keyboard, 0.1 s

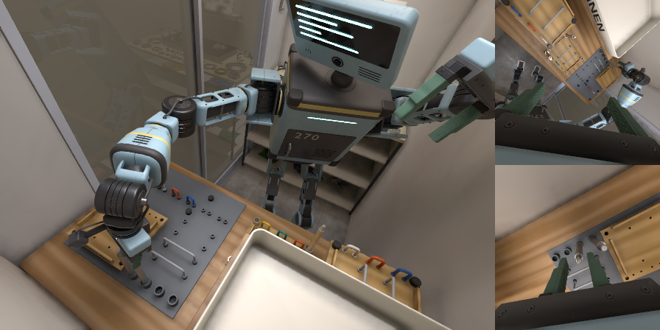R -227 582 243, -12 98 -13, -74 0 67, 34. L 323 198 332, -43 90 -1, -89 -42 -17, 110. Base. Camera 780, 7 70 71, 100 -10 0

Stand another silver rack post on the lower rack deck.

R> f8 x3
